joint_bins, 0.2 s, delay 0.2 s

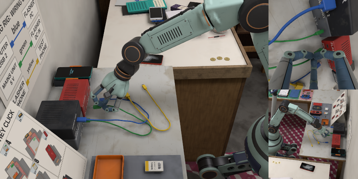R joints 11 9 99 24 30 26, 599 -72 843, 52 6 -85, 52 -81 26, 2, tips 0 -7 132, 8 5 129, -7 7 133. Torso joints 35. Camera 497 613 1535, -1 -74 -67, -100 7 -5

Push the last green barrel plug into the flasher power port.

131 134 127 139 119 121 0 128 128 128 128 128 128 128 128 128 128
